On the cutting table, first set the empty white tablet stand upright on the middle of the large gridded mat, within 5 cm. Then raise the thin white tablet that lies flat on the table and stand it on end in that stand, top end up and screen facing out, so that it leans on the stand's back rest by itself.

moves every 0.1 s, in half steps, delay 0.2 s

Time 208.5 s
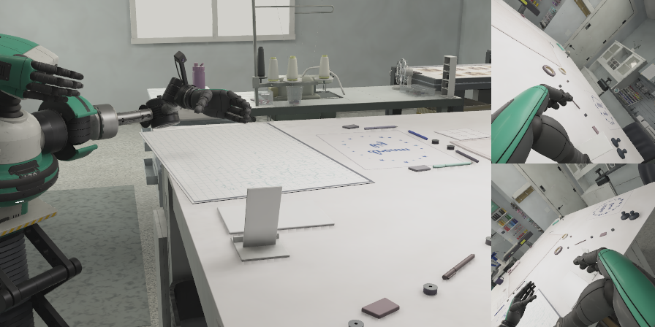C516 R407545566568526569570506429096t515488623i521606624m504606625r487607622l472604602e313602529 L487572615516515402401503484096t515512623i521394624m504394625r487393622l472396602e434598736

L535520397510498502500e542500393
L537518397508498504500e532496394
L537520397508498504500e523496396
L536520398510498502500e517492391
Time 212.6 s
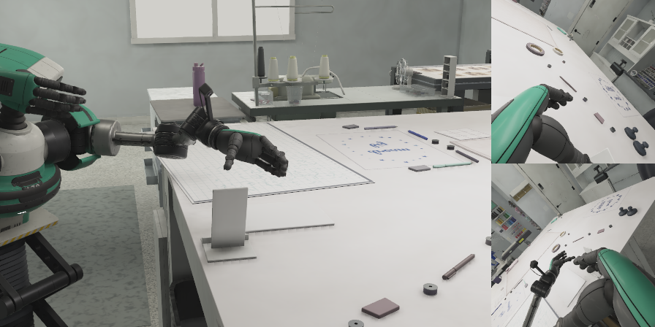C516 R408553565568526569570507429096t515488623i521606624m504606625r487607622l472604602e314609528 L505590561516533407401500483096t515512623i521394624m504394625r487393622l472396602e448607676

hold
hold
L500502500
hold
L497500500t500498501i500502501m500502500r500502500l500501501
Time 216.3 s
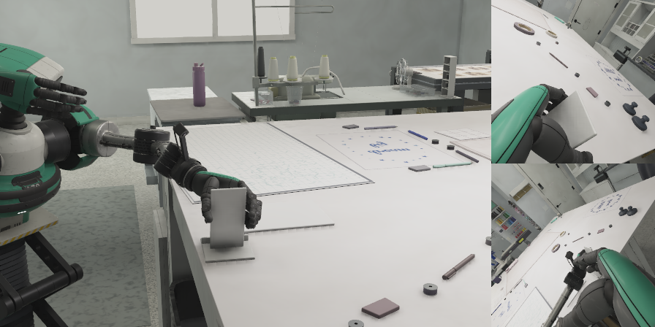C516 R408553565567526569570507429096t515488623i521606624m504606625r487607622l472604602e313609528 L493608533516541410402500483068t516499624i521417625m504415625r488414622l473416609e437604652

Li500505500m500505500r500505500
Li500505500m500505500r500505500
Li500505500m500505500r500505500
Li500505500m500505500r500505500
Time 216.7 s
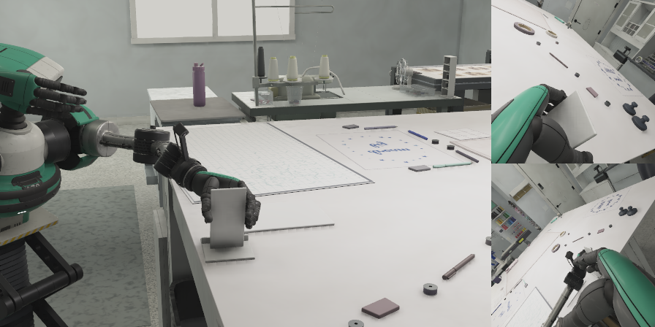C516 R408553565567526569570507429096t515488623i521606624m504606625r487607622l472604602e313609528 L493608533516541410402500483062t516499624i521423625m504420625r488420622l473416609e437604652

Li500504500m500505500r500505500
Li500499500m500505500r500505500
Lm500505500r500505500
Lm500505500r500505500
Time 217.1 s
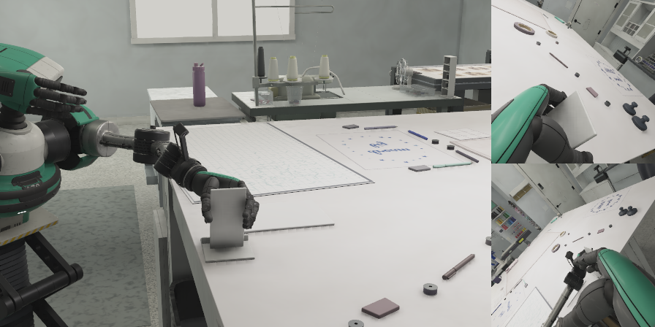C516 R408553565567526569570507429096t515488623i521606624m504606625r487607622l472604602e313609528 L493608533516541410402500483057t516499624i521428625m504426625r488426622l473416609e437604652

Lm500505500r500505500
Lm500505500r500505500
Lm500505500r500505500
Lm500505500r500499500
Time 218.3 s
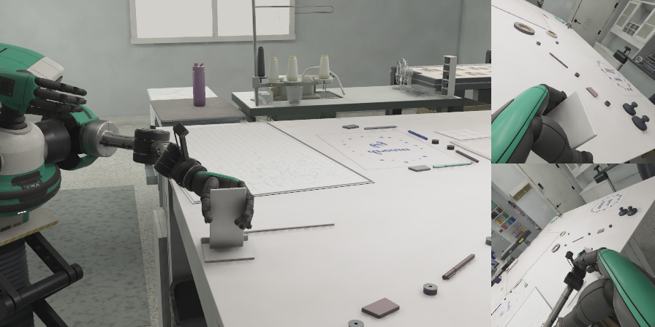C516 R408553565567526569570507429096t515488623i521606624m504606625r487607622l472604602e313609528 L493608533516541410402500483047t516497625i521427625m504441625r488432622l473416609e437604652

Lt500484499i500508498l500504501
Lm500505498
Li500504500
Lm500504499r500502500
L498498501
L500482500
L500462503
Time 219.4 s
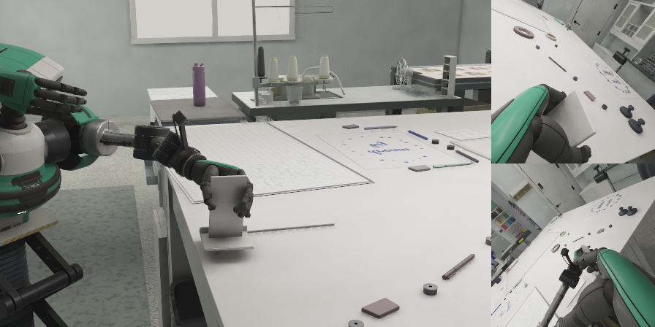C516 R408553565567526569570507429096t515488623i521606624m504606625r487607622l472604602e313609528 L492599535516541410402499482039t516491624i521431624m504443624r487434621l472418609e438601653

L484470550
L488480533
L494490515
L497496505
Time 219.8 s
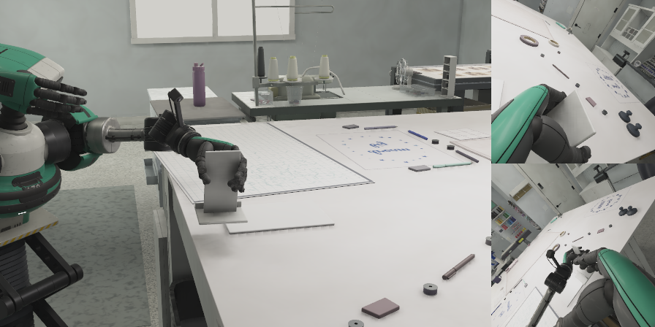C516 R408553565567526569570507429096t515488623i521606624m504606625r487607622l472604602e314609528 L490591545516541410402500482039t516491624i521431624m504443624r487434621l472418609e443599663

hold
hold
hold
R497492503e498492501 L498488501e495506494
R495478504e494478505 L496474501t497487500r500501500l502502500e490510488
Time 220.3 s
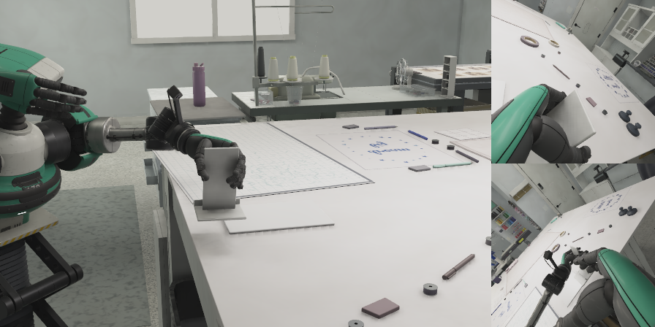C516 R408553565567526569570507429096t515488623i521606624m504606625r487607622l472604602e314609528 L489591545516541410402500483039t516491624i521431624m504443624r487434621l472418609e443599664

R494462505499500498500e488462507 L494456502499500498500e480502485
R492450506e486452509 L493448504e473490483
R493442504e490444510 L495436504e468480480
R497442503e493444511 L497440503e467474478
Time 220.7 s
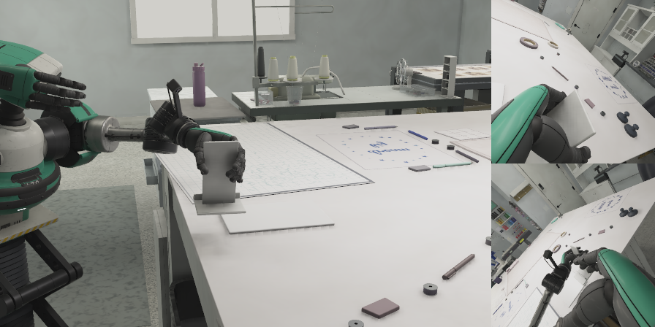C516 R407547565568526569570507429096t515488623i521606624m504606625r487607622l472604602e312602529 L489585545516540410401500483040t515492624i521431624m504443624r487434621l473417609e440599661

R500448500e493446511 L500446500e469466481
R502456499e488452510 L500456500e473464489
R502460499e486456509 L500460500e474462490
R500458500e489454509 L498456501e474460490
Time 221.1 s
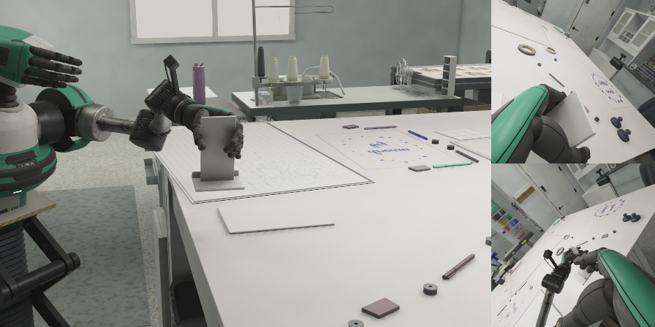C516 R407537566567526569570506429096t515488623i521606624m504606625r487607622l472604602e312594530 L488574546516540410401500483040t515492624i521431624m504443624r487434621l473417609e435594658

R498454501e491454508 L498454501e473458489
R500456500e491454508 L500456500e473458489
R500456500e492456509 L500458500t500486500i500503500m500502500l500502500e474458487
R502460499e491456508 L500460500e476456489
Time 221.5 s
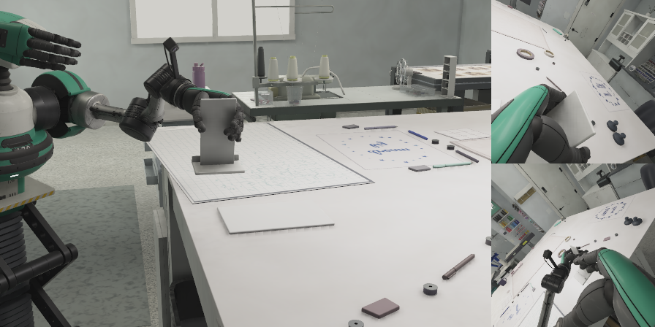C516 R407527566568526569570506429096t515488623i521606624m504606625r487607622l472604602e309582533 L489565546516540410401500483040t515492624i521431624m504443624r487434621l473417609e428584656

R500460500e491456508 L500460500e476456489
R500460500e492458506 L500462500m501503499l501503500e476456489
R500458500e495456507 L500460500e474454487
R502462499e492456506 L500462500e474454487
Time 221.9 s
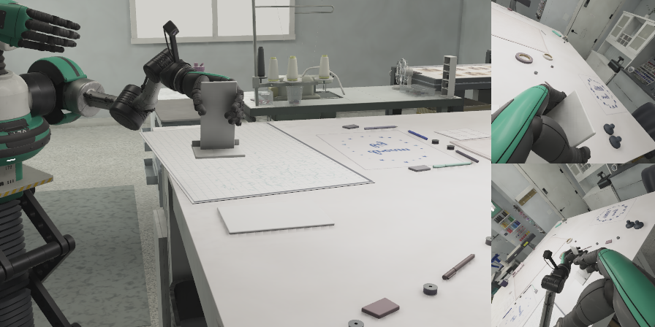C516 R407520565568527569570507429096t515488623i521606624m504606625r487607622l472604602e308575534 L489558546516540410401500483040t515492624i521430624m504442625r487434621l472418609e424578654

R502468499e487458506 L500470500503498500500i500504500l500503501e474458487
R503482497501500502500e488472504 L500482500e478474489
R502494499 L503496500e484492490
hold
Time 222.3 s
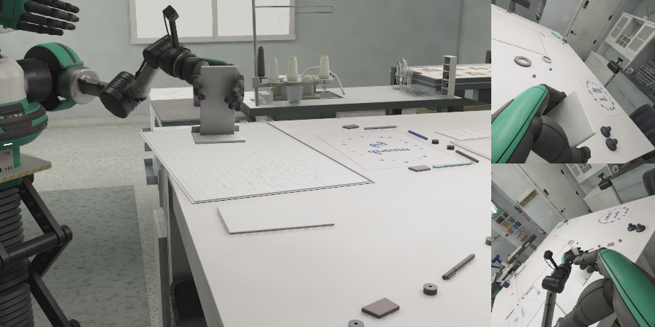C516 R408512565568527569570507429096t515488623i521606624m504606625r487607622l472604602e306565536 L489550545516541410402500483041t515492624i521430625m505442625r487434621l472418609e418567651

Li500506499l501502500
hold
hold
L501496520500494500500e508512516
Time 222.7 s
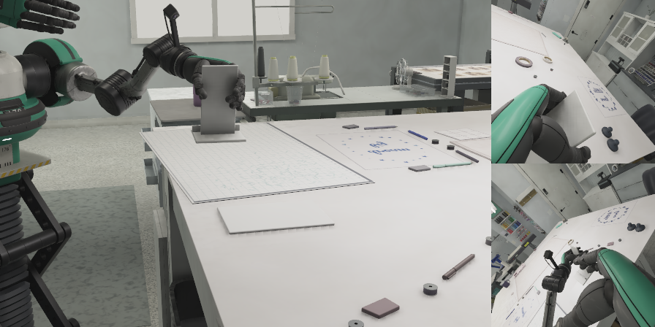C516 R408512565567527569570508429096t515488623i521606624m504606625r487607622l472604602e305565536 L490551545516541410402500482041t515492624i521430625m505442625r487434621l472418609e417568651

R498498501 L504500540500488500500e520526530
L513508567500482500500e523546541
L518512586501476502500
L523514600501470502500
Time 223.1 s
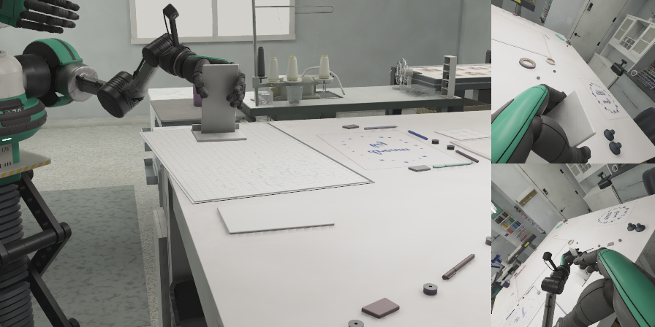C516 R408512565567526569570507429096t515488623i521606624m504606625r487607622l472604602e305565536 L490551550521541411403500477040t515492624i521430624m505442625r487434621l473418609e420573655

L522512606500468500500
L523512608500468500500
L524514609500468500500i500504500r501502500e513538551
L524514609501468502500e513532551
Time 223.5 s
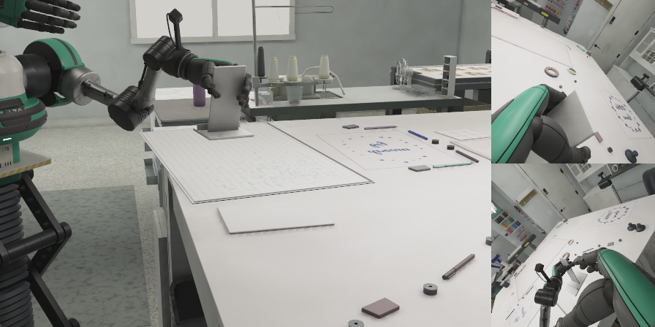C516 R408512565567527569570507429096t515488623i521606624m504606625r487607622l472604602e305565536 L496554570539541417409500458040t515492624i521430624m505442625r487434621l473418609e424584665

L524514609501468502500e512528550
R498498501 L526514608501468502500e508526545
L526514608503466500500e505522545
L524516609503466500500e505520545
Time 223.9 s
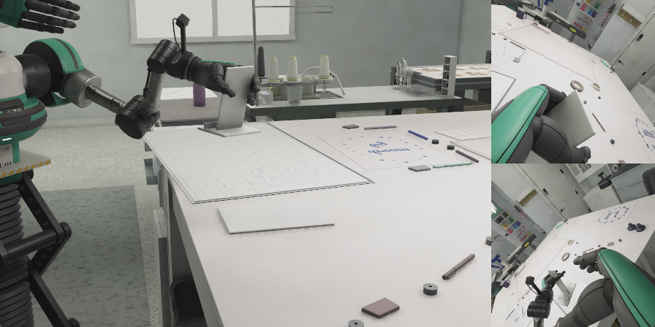C516 R408512565567527569570507429096t515488623i521606624m504606625r487607622l472604602e305565536 L501557590554541426419499441041t515492624i521429625m505442625r488434621l473418609e426589672

L523516610500466500500e504520546
L522516609500466500500e503518544
L519516609501466502500e501516543
L517516610501466502500e500514541
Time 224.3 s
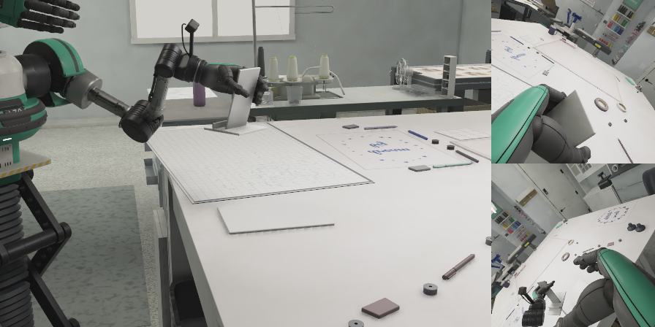C516 R408512565567527569570507429096t515488623i521606624m504606625r487607622l472604602e305565536 L507561612569541440435500424041t515492624i521429625m505442625r488434621l473418609e427594682

L514518610501466502500e499514542
L512518609501466502500e499512542
L510520610500464500500e499512542
L507518610500464500500e497510541
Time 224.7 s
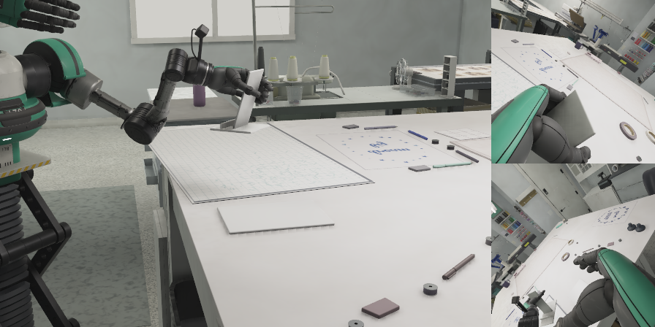C516 R408512565567527569570507429096t515488623i521606624m504606625r487607622l472604602e305565536 L511564634581541458454500411041t515492624i521429625m505442625r488434621l473418609e427597690

L506520609501464502500e494510541
L503520608501464502500e494508541
L500522608501464502500e494508541
L496522609501464502500e492508540
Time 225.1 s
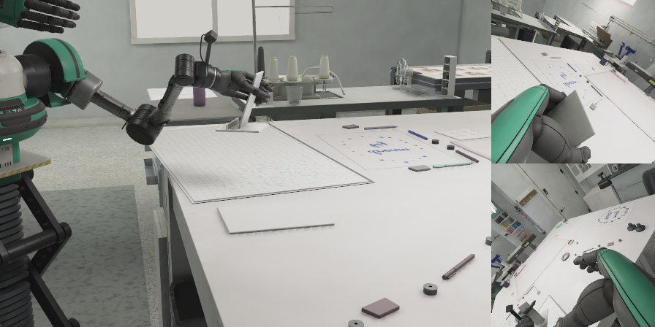C516 R408512565567527569570507429096t515488623i521606624m504606625r487607622l472604602e305565536 L514569657589541478476500403041t515492624i521429625m505442625r488434621l473418609e426600699

L495520608500464500500e490506539
L494522606500464500500e490504539
L492522607501464502500e487512529
L489522607501464502500e479526509
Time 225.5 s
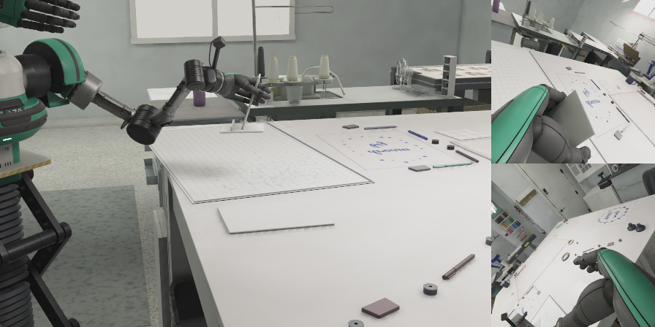C516 R408512565567527569570507429096t515488623i521606624m504606625r487607622l472604602e305565536 L514573679591541500500500400041t515492624i521429625m505442625r488434621l473418609e425602708

L485522605500466500500e474536490
L484524604500464500500e472538479
L484524604500464500500t500487500m500502500l501502500e476534471
L485524605501464502500e481528467
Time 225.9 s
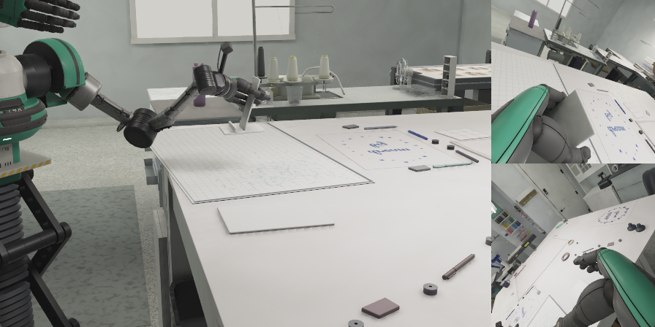C516 R408512565567527569570507429096t515488623i521606624m504606625r487607622l472604602e305565536 L512579705588540525527500404041t515492624i521429625m505442625r488434621l473418609e419608710

L485526605501464502500e485520469
L485526605500464500500e493508485
L485524605500464500500e500500490
L485524605500464500500e506494501
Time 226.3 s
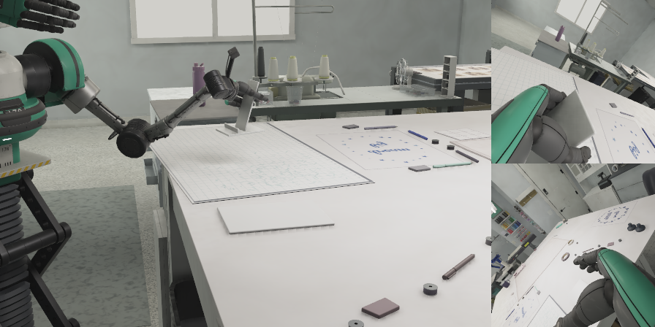C516 R408512565567527569570507429096t515488623i521606624m504606625r487607622l472604602e305565536 L509584727579541546550500413041t516492624i521429625m504442626r488434621l473418609e416612705

L486528599498466501500
L489538581500472500500
L493550558500482500500
L496556529500490500500
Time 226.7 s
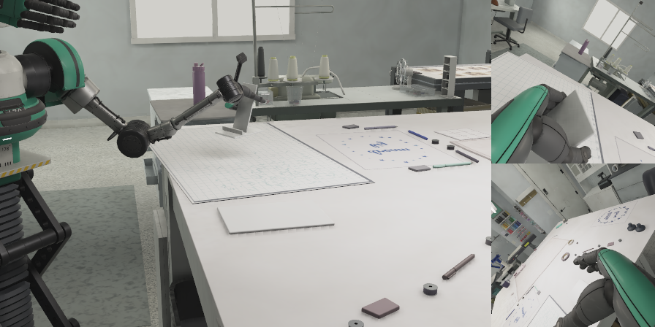C516 R408512565567527569570507429096t515488623i521606624m504606625r487607622l472604602e305565536 L506589746568541561567500426041t516492624i521429625m504442626r488434621l473418609e417611706

L496552511498496501500
L497544500
L499530498
L499516498
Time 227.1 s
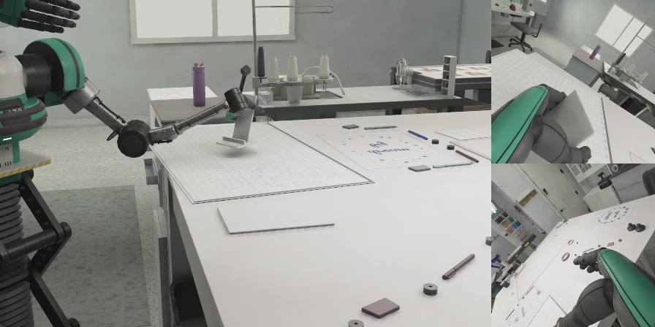C516 R408512565567527569570507429096t515488623i521606624m504606625r487607622l472604602e305565536 L505601754562541567573500432041t516492624i521429625m504442626r488434621l473418609e415613708

hold
hold
hold
hold
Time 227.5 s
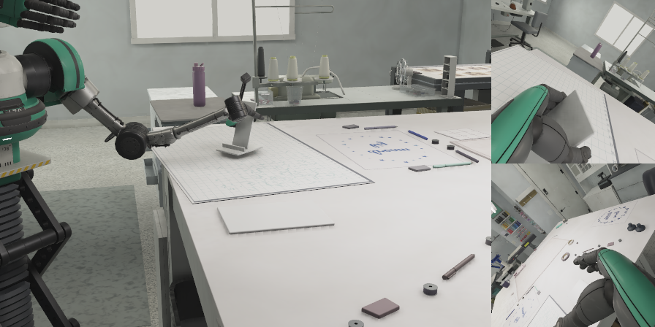C516 R408512565567527569570507429096t515488623i521606624m504606625r487607622l472604602e305565536 L505604754562541567573500432041t516492624i521429625m504442626r488434621l473418609e414614708

Lm500504498r500502500l500503500
L499496498
hold
hold
L499498498498500501500m500502500r500503499l500503501
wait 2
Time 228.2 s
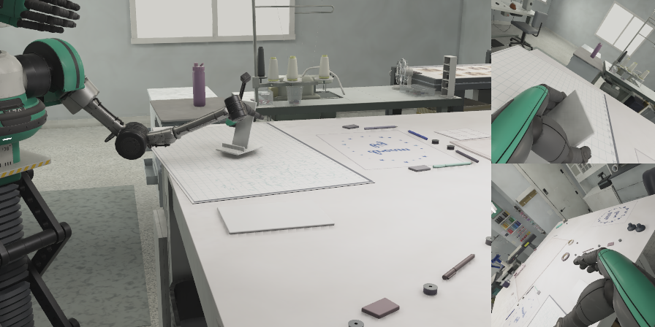C516 R408512565567527569570507429096t515488623i521606624m504606625r487607622l472604602e305565536 L505604754562541567573500432041t516492624i521429625m504443625r488434622l473419608e414614708

L498500501t499486500r500502500l501502500
L498506501498500504500
L500510500498500507500
L500510500498500507500
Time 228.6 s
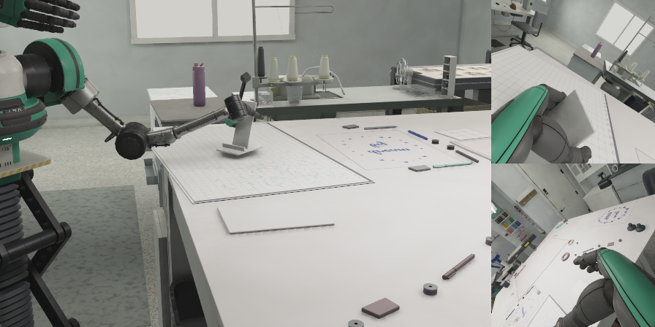C516 R408512565567527569570507429096t515488623i521606624m504606625r487607622l472604602e305565536 L505604754562541567573500432041t516492624i521429625m504442625r488434621l472419609e414614708

L500508500
L499510498
L499512498t498487500m500503499
L497512500
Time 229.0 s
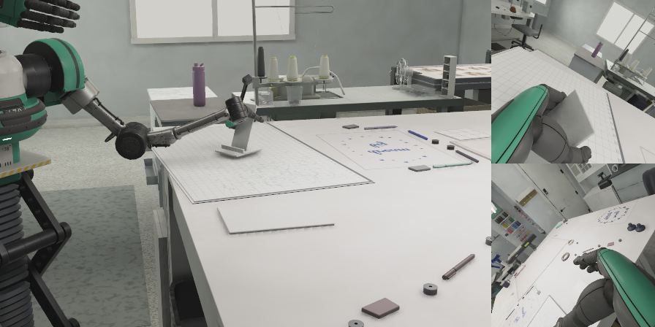C516 R408512565567527569570507429096t515488623i521606624m504606625r487607622l472604602e305565536 L505607754560544566573502432041t516492624i521429625m504442625r488434622l473419609e414614707

L498510501
L500510500
L500498500
hold
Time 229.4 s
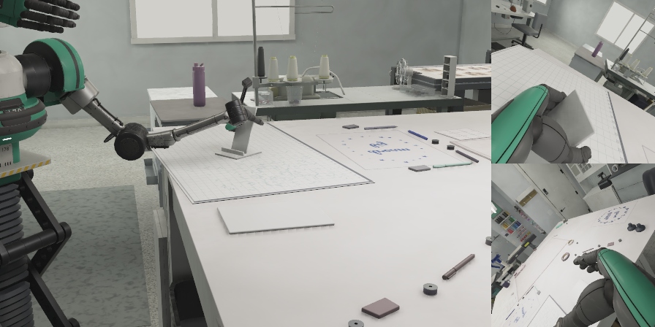C516 R408512565567526569570507429096t515488623i521606624m504606625r487607622l472604602e305565536 L505609754561544566573502432041t516492624i521429625m504442625r488434622l473419609e414614707

hold
hold
Lt497487499r500503499
hold
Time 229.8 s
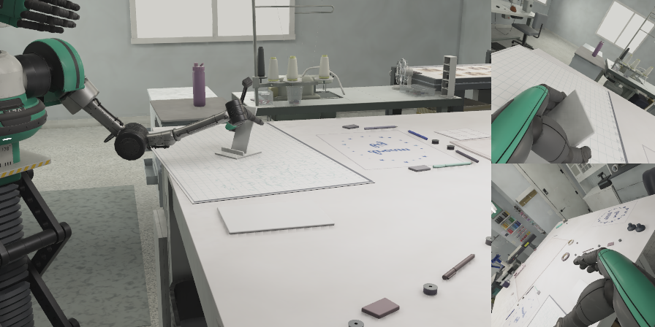C516 R408512565567527569570507429096t515488623i521606624m504606625r487607622l472604602e305565536 L505608754560544566573502432041t516492624i521429625m504442625r488434622l473419609e414614707

Lt498491500i500503500m500502500r500502500
Lt500499501i500501500m500501500r500500501l500501500
Lt501502501i500499500m500499500r500499500l500499500
Lt501501500i500498500m500498500r500498500l500498500
Lt500500499i500498500m500498500r500498500l500498500
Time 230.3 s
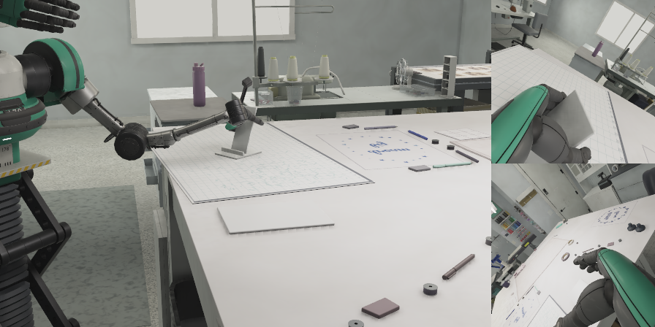C516 R408512565567527569570507429096t515488623i521606624m504606625r487607622l472604602e305565536 L505608754560544566573502432046t516495624i521428625m504441626r487433622l473419609e414614707

Lt499500500i500498500m500497500r500497500l501498500
Lt499505500i500492500m500490499r500490500l501494500
Lt499510500i500484500m500484499r500481500l500488498
Lt499515499i500481500m500473500l500488498
Lt499509500i500488500m500477500r500484499l500494498
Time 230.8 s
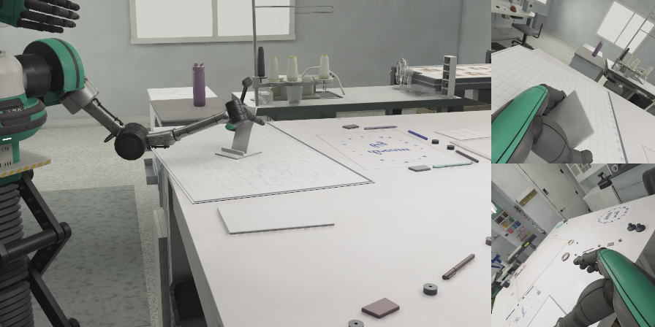C516 R408512565567527569570507429096t515488623i521606624m504606625r487607622l472604602e305565536 L505608754560544566573502432055t516498624i521422625m504434625r487426622l473413609e414614707

L500500500t500501501i500496500m500484500l500500501
Lt500495501
Lt500494501r500499500
Lt500495500
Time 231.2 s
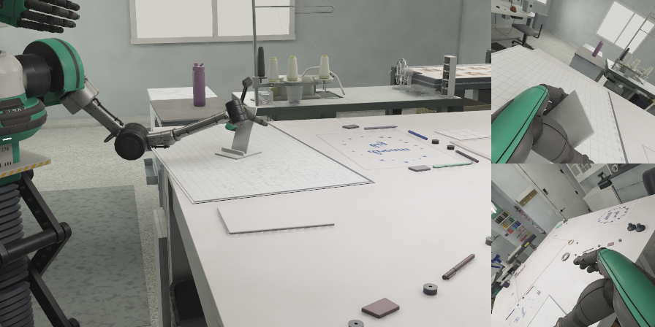C516 R408512565567527569570507429096t515488623i521606624m504606625r487607622l472604602e305565536 L505609754560544566573502432085t515508624i521407625m504409625r487408621l473407608e414614707

Ll500499500
hold
Lt500501500
Lt500501500
Lt500499500
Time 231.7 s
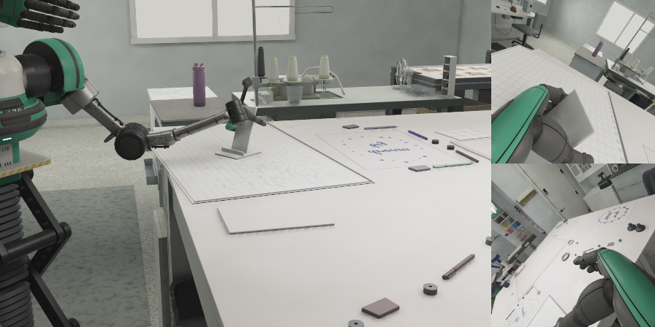C516 R408512565567527569570507429096t515488623i521606624m504606625r487607622l472604602e305565536 L505609754560544566573502432080t515503624i521408625m504408625r487407621l472406607e414614707

Lt500497500
Lt500496500
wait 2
L490488490t500501500i500499500m500499500r500499500l500499500
L478476476t500506500i500493500m500493500r500493500l500495498
L468464464e487514472
L463458455t500505500e485516450
L462454451e485514435
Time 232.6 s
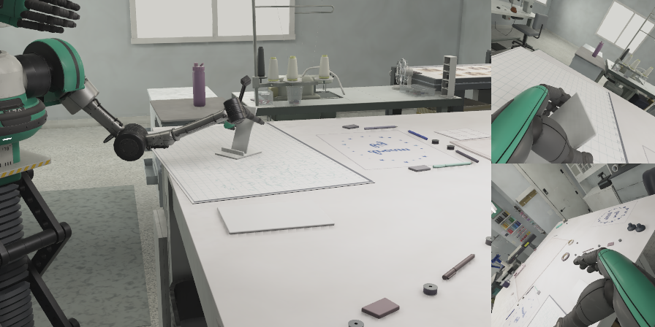C516 R408512565567527569570507429096t515488623i521606624m504606625r487607622l472604602e305565536 L503606752560544566573502432080t515501624i521405625m504406625r487406621l473405607e413615707

L463456445501502502500t500502500i500498500m500498500r500498500l500497499e484512433
L471458436505508503500t500507499i500494499m500493500r500494500l499494497e481510446
L481464423508514506500r500494500
L498478412510522512500r500495500
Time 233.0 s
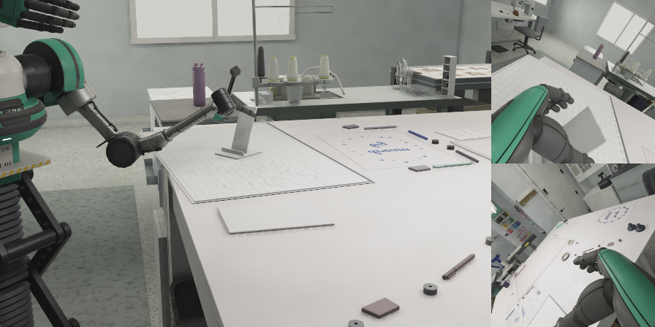C516 R408512565567527569570507429096t515488623i521606624m504606625r487607622l472604602e305565536 L495598742561545565573502431091t515506624i521400625m504401625r487400621l472401605e410618695

L514492406513528515500
L523498404514532517500
L525500404513532515500
L525500407513532515500
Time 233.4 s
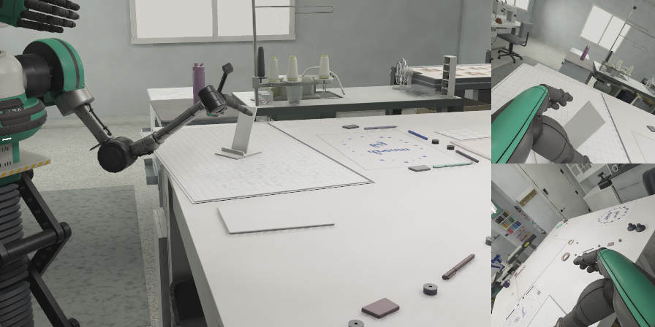C516 R408512565567527569570507429096t515488623i521606624m504606625r487607622l472604602e305565536 L494593722567546558559514420096t515512623i521394624m504394625r487393621l471396602e405620688

L525500407513534515500
L525498407513534515500
L525498407513534515500e505496496
L525498407514532517500e513492507
